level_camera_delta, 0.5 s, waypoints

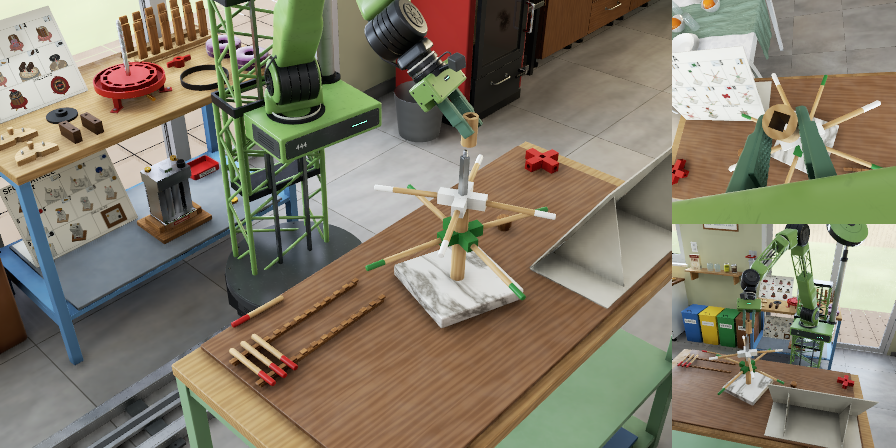R 234 761 1354, 60 71 -37, -53 0 -85, 28. Base. Camera 1972, -2 58 81, 100 4 0

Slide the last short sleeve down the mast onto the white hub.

R493502493500504499472 B500500500
